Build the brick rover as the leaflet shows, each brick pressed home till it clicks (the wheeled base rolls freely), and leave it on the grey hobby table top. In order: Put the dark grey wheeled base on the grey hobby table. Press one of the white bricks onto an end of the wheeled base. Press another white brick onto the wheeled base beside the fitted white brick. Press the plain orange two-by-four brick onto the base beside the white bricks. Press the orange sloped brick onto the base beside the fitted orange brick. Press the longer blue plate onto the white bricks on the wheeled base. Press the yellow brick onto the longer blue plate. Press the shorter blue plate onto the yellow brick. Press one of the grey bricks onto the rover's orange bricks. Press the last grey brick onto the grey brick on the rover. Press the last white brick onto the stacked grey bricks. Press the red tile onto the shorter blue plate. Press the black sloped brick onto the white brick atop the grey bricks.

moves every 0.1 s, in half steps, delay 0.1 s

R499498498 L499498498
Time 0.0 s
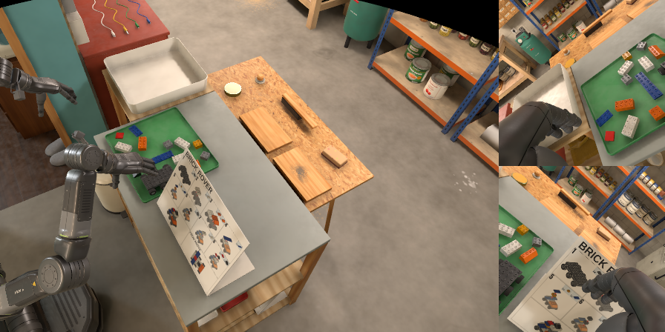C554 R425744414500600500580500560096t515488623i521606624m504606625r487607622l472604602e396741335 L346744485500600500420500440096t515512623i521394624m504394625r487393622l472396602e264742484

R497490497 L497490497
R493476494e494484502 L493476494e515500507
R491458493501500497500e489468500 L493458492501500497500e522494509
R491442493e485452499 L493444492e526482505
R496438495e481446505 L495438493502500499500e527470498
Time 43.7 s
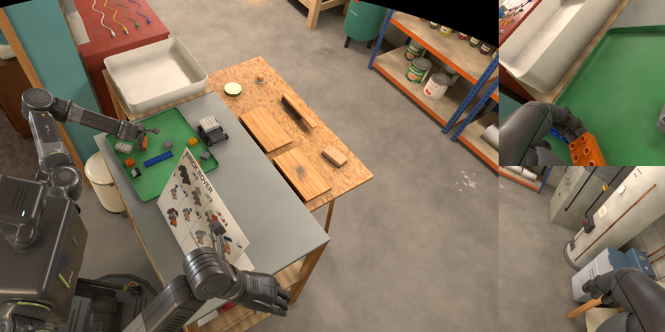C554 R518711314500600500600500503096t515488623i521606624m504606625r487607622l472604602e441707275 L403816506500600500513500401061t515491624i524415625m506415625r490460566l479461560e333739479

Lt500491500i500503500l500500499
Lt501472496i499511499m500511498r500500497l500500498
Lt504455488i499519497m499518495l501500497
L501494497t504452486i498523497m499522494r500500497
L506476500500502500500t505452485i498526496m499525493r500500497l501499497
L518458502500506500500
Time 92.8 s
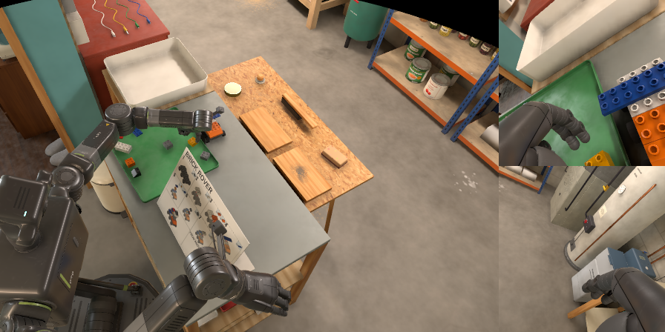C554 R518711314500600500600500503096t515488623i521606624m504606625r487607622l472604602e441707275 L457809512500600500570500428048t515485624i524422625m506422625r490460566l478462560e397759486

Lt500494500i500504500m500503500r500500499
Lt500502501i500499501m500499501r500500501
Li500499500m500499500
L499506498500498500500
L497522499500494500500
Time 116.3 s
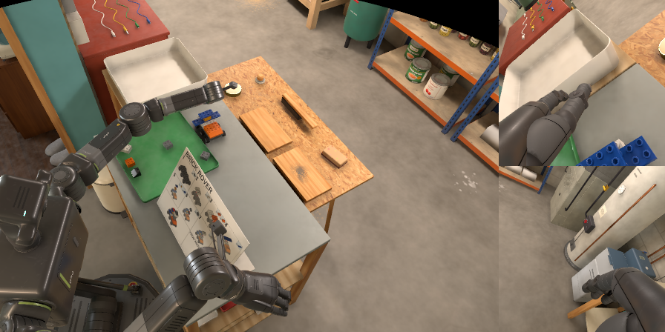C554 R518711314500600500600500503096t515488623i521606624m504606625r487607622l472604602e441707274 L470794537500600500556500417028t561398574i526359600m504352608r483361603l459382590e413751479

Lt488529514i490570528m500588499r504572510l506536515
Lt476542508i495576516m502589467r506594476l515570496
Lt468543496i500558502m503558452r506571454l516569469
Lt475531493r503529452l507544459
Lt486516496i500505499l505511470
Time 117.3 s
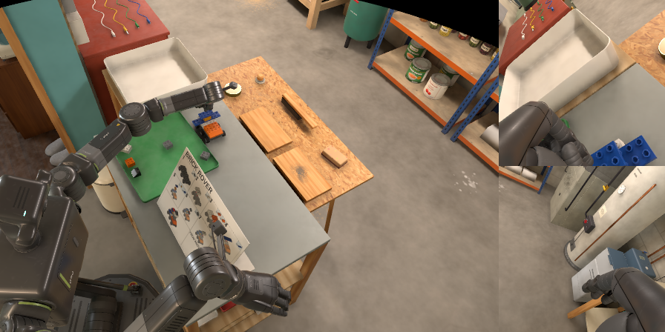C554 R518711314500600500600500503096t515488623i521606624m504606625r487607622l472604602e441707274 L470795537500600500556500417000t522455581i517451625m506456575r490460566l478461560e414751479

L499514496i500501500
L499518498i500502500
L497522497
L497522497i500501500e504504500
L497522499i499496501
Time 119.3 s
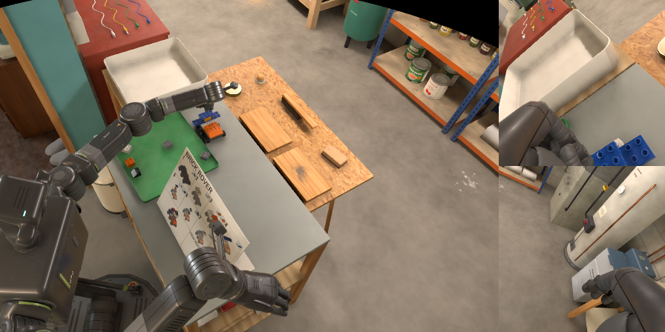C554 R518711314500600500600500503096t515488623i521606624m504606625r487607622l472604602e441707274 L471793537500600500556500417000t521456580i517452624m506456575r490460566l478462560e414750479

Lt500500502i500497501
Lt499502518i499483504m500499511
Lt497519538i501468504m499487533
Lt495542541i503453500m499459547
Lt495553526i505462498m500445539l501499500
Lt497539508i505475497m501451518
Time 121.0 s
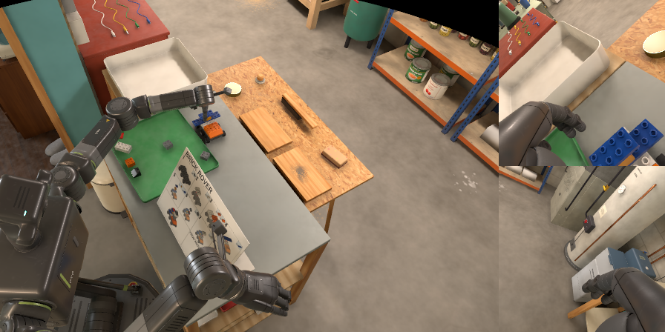C554 R518711314500600500600500503096t515488623i521606624m504606625r487607622l472604602e441707274 L463793531500600501531501405073t515495624i524408626m506406625r490460566l479461560e394751487

L428500444498568501500t500493500i500511500m500512500
L427510442498570501500t500493500i500511500m500512500
L430518445498570501500t500496500i500505500m500505500e363498500
L433528446497570499500i500505500m500505500e370502489
L434536450497570499500t500498500e373506479
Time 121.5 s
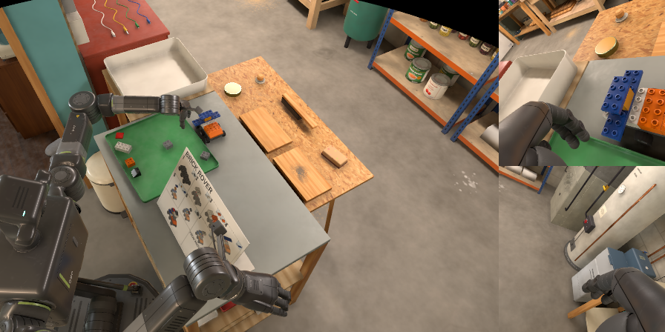C554 R518711314500600500600500503096t515488623i521606624m504606625r487607622l472604602e441707275 L446796518500600501476501403049t515484624i524421626m506420625r490460566l479461560e361751489

L437542451498570501500t501487498i499508499m500508498r500500498l500500498
L438546453500570500500t500497500i500503500m500502500r500500499l500501500
L443544455500564500500t500502500i500499500r500500501
L449538461499556498500m500497501r500500501l500500501
L466526472498540501500i500498500
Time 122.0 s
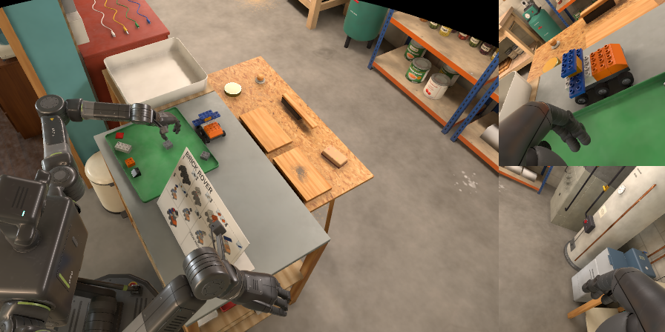C554 R518711314500600500600500503096t515488623i521606624m504606625r487607622l472604602e441707275 L433807508500600501430501429043t515482624i524424625m506424625r490460566l478461559e337750482

L484516487
hold
L500502500
L500498500500500500500
L499498498
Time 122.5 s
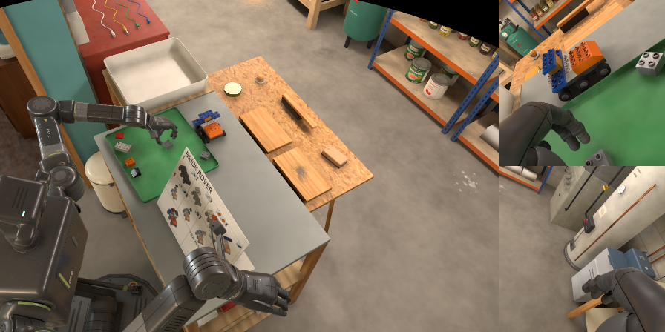C554 R518711314500600500600500503096t515488623i521606624m504606625r487607622l472604602e441707275 L430809506500600500424500435046t515483624i524423625m506423625r490460566l478461559e334749481

hold
hold
hold
L502498499
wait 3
L499514498
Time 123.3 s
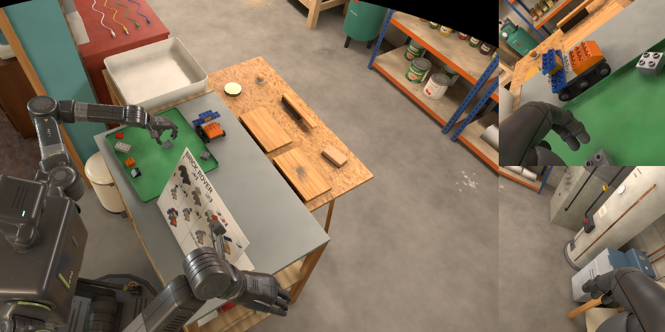C554 R518711314500600500600500503096t515488623i521606624m504606625r487607622l472604602e441707275 L431809507500600500424500435046t515483624i524423625m506423625r490460566l478461559e334749481

L499530498
L499536498e505510502
L499526498
L499514498
hold
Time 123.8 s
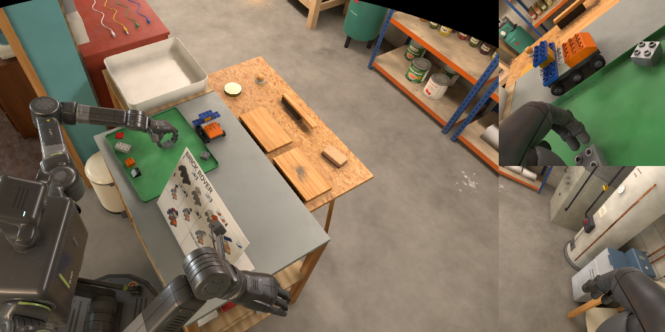C554 R518711314500600500600500503096t515488623i521606624m504606625r487607622l472604602e441707275 L431815507500600500424500435046t515483624i524423625m506423625r490460566l478461559e335750481

hold
hold
Lt500495500i500505500m500505500
hold
Lt500495500i500505500m500505500
Lt500496500i500505500m500505500
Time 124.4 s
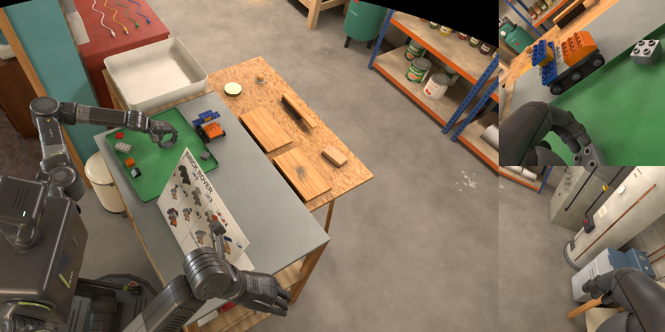C554 R518711314500600500600500503096t515488623i521606624m504606625r487607622l472604602e441707275 L430816507500600500424500435036t515479624i523428625m506428625r490460566l478461559e335750481

Lt500497500i500505500m500505500
Lt500497500i500505500m500505500
Lt500497500i500505500m500505500
Lt500501500i500501500m500503500
Lt501484496i499508498m500507497r500500499l501500499
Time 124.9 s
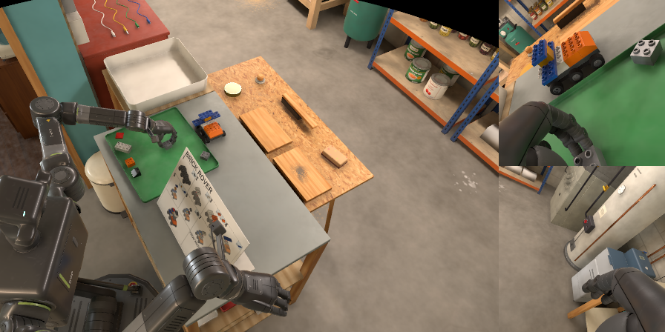C554 R518711314500600500600500503096t515488623i521606624m504606625r487607622l472604602e441707275 L430816507500600500424500435029t515478624i524433626m506433626r490460566l478461559e335750481

Lt503467488i498515494m499514493r500500497l501500497
Lt505455480i497521492m499520490
Li497521492r500500497
L502486499i497522491m499521490r500500497l501499498
L506466500l501499498
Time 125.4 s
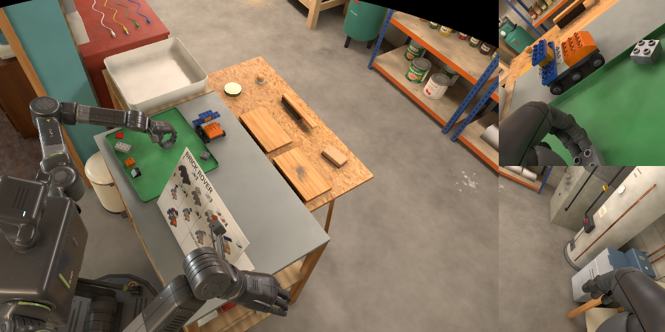C554 R518711314500600500600500503096t515488623i521606624m504606625r487607622l472604602e441707275 L431815507500600500424500435025t516474624i522434625m506434625r490460562l479461556e335750481

L524444508500502500500r500500497l500499498
L553432523500506500500
L584426537500508500500r500499497l500500498
L602428545500510500500
L612440550500510500500t504457480r500499498l500499498
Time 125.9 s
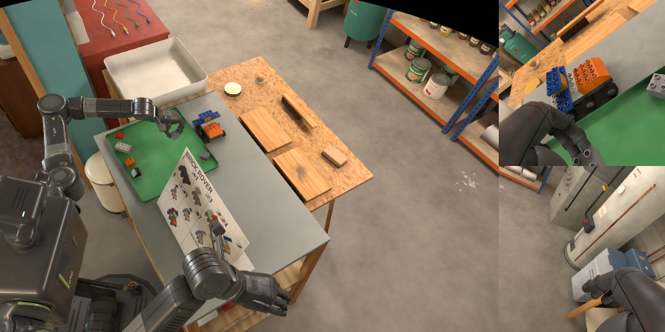C554 R518711314500600500600500503096t515488623i521606624m504606625r487607622l472604602e441707275 L444801513500600500421500439025t516474624i521434625m505435625r490459558l479460553e347750486

L620458551500510500500
L620478553500510500500r499499498l500499498
L617494550502510499500
L598506545501508497500
L574512532501506497500t503458480m500520491r500498499
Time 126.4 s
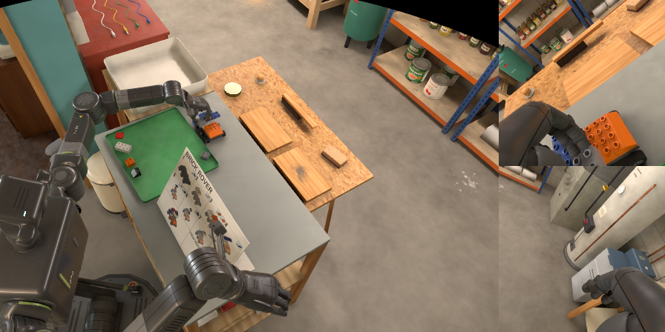C554 R518711314500600500600500503096t515488623i521606624m504606625r487607622l472604602e441707275 L471796525499600499416499446025t516474624i521434625m505435625r490458556l478459551e376751490

L542510521
L516506509
hold
L497498499502500499500
hold
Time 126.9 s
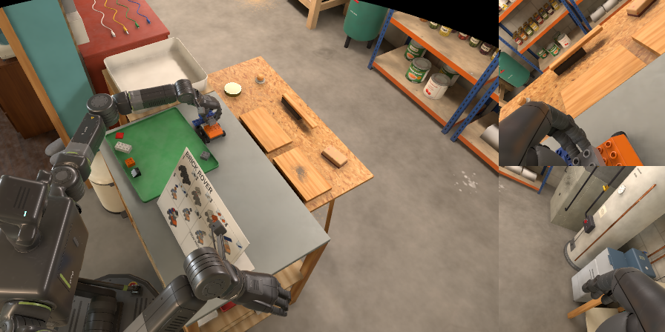C554 R518711314500600500600500503096t515488623i521606624m504606625r487607622l472604602e441707275 L477798528500600499415500447025t515474624i521434625m503435625r490457556l478459551e382752490

hold
L499510498500504500500
L500520500497508499500t502458480
L500524500
L499516498
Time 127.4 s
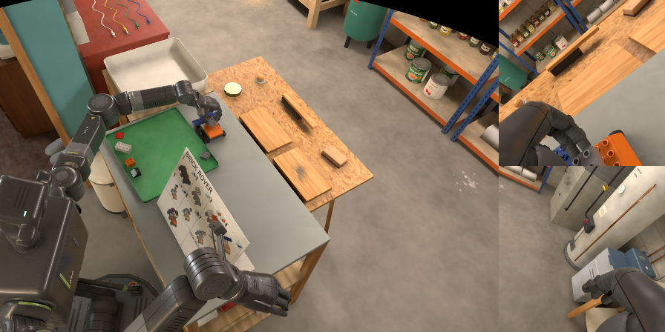C554 R518711314500600500600500503096t515488623i521606624m504606625r487607622l472604602e441707275 L477802528500600498413499450025t513474624i521434625m503434625r490457556l478459551e383752490

L499508496
L497504497
L497502499
L497502499
L497502499
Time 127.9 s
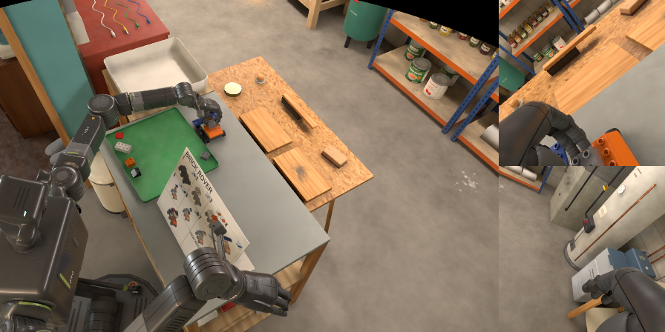C554 R518711314500600500600500503096t515488623i521606624m504606625r487607622l472604602e441707275 L478803528501600498413499450025t513474624i521434625m503434625r490457556l478459551e383753490

hold
hold
hold
L497496499
L497492499500502500500
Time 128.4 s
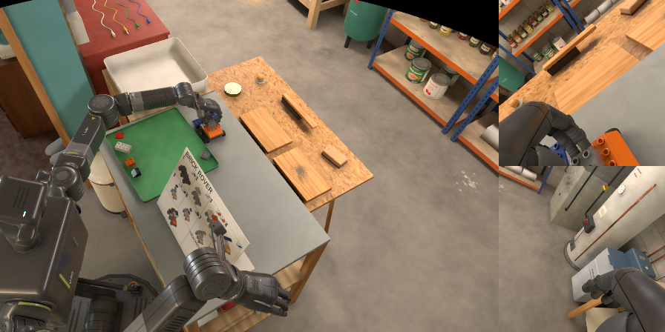C554 R518711314500600500600500503096t515488623i521606624m504606625r487607622l472604602e441707275 L477803528500600498413499450025t513474624i521434625m503434625r490457556l478459551e383753490

L497488499500504500500
L496488500500504500500
L496492500500504500500
L497498499
L499502498
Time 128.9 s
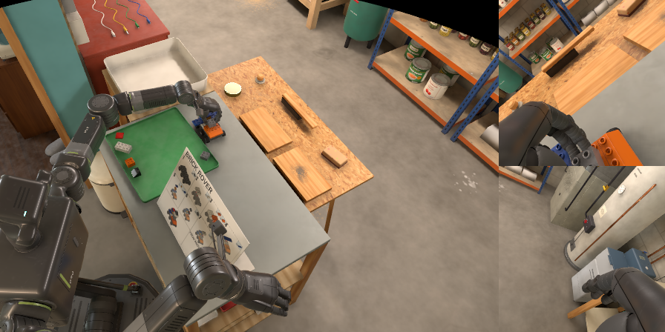C554 R518711314500600500600500503096t515488623i521606624m504606625r487607622l472604602e441707275 L477802528500600498412499452025t513474624i521434625m503434625r490457556l478459551e383752490

hold
L499502496
L499502496
hold
L497500499
